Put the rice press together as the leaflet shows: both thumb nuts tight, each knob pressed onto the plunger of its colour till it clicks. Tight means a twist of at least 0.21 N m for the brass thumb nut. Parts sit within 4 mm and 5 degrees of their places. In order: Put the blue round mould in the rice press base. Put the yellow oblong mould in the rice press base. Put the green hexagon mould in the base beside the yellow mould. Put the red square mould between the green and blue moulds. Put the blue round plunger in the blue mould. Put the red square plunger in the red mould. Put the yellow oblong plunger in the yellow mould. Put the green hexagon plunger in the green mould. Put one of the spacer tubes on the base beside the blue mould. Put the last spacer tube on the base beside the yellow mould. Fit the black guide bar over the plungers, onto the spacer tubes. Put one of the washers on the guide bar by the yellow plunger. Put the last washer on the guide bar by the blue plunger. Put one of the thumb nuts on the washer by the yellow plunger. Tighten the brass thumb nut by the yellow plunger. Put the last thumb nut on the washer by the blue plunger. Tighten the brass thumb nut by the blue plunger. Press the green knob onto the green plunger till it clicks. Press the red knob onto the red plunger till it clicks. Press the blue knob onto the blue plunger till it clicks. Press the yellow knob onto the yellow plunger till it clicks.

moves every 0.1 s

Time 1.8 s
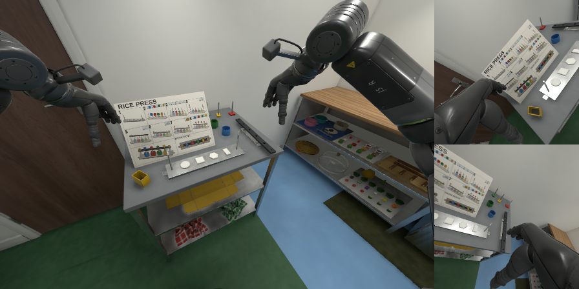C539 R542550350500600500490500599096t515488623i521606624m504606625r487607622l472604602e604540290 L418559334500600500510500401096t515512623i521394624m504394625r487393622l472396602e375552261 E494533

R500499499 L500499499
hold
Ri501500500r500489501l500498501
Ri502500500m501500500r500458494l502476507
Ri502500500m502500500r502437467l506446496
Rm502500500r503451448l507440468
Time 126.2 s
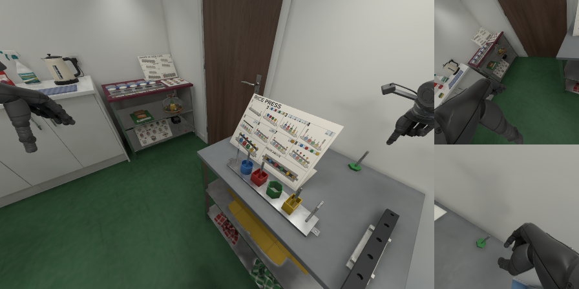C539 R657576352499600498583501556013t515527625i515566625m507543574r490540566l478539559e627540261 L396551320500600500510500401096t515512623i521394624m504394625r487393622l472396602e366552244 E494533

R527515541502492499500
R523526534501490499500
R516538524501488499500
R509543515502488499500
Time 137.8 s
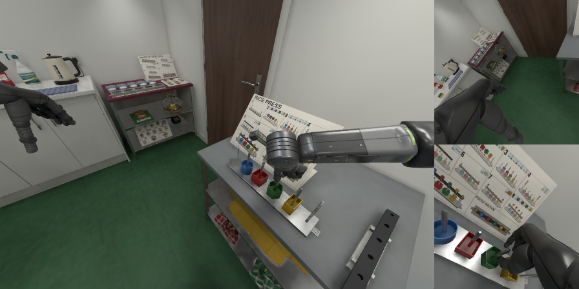C539 R556604330500600501582499558012t514528625i515566626m506543574r490541566l479539559e606534287 L396551320500600500510500401096t515512623i521394624m504396625r487394622l472396602e366552244 E494533

Li495500500m501555473r501551487l503537506
Lm502549457r502561457l507561486
Li497500500m502526462r502540448l506552460
Lr502513464l504525456
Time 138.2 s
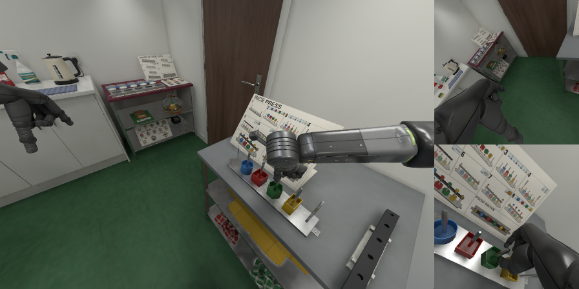C539 R556604330500600501582499558012t514528625i515566626m506543574r490541566l478539560e606534287 L396551320500600500510500401073t515512623i516396624m505453590r489456592l477450599e366552244 E494533

Lm500502493r501501488l500503475
Lm500500495r500500498l500500492
R501497499 L501500499t500498501i500507502m500500496r500500496l500499495
R501487499 L501509499t500492501i500512501
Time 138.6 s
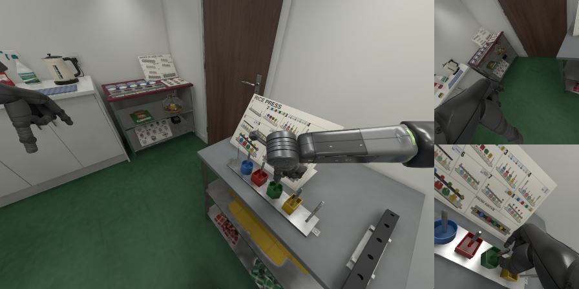C539 R556604330500600501582499558012t514528625i515566626m506543574r490541566l478539560e606534287 L396551320500600500510500401071t515512623i515397624m506456575r490460569l479462562e366552244 E494533

R501476499501499500500 L501520499t500488501i500515501
R504471501501494500500 L500533498t500487501i500511500
R509471502500489500500 L500543498i500511500
R513471504499485500500 L501548499i500512500
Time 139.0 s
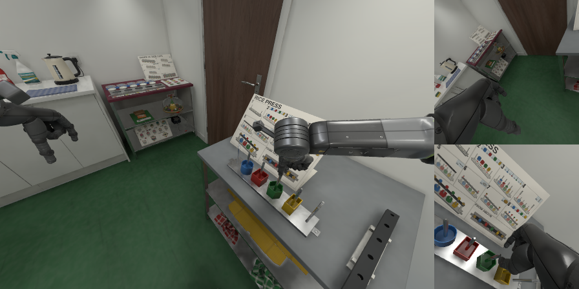C539 R558593331500600502577499564012t514528625i515566626m506543574r490541566l478539560e610531283 L396564320500600500510500401046t515497626i515414626m506457575r490460566l478461559e364556238 E494533

R515469505499482500500 L501548499t500497498i500511500
R516470505500481500500e520497473 L501544499t500492499
R516471505500481500500 L501537499t500489500i500505500
R516471505500480500500 L501528499t500488500i500504500
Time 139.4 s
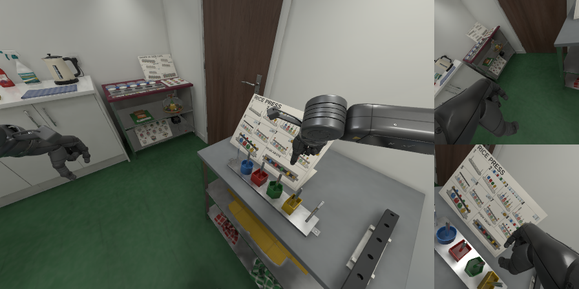C539 R564581333500600501557500582012t514528625i515566626m506543574r490541566l478539560e618530272 L396583320500600500510500401034t515489624i515425626m506457575r490460566l478461559e362560230 E494533

R516471505500480500500 L500519499t500489500
R516471505500480499500 L500509500t500497500i500506499m500500499
R515472505500481499500 Lt501486498i502518496m500500497r500499498l501500498
R515471506500481500500 Lt500498500i500499500m500499500r500499500l501500500
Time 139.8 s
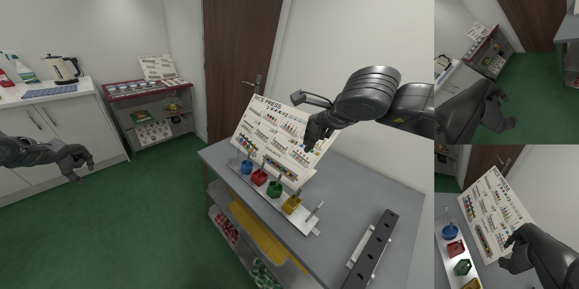C539 R569570335500600500535500594012t514528625i515566626m506543574r490541566l478539560e624533263 L396589320500600500510500401022t515481624i515431625m506457574r490460566l478461559e362561229 E494533

R515471506500480500500 Li499494501m500500501r500500501l500500501
R516471505500480500500 Ll500500501
R515472505500481500500
R514474505500483500500
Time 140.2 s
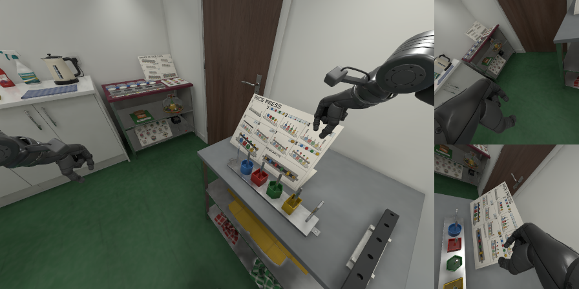C539 R576557338500600500504500600012t514528625i515566626m506543574r490541566l478539560e627535259 L395589320500600500510500401021t515478624i515429625m506457574r490460566l479461560e362561229 E494533

R511478504500485500500
R507486502500491500500
hold
hold
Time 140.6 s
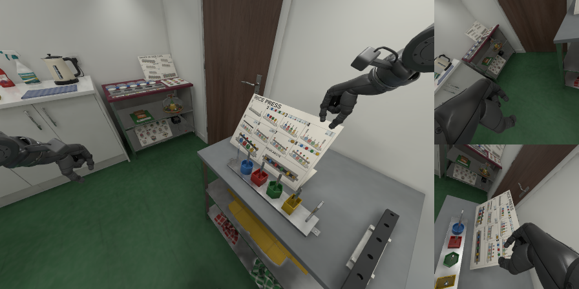C539 R579551339500600500490500599012t514528625i515566626m506543574r490541566l478539560e627534259 L395589320500600500510500401021t515478624i515429625m506457574r490460566l479461560e362561229 E494533

R500499500501500500500
hold
hold
R500500499 B500501499
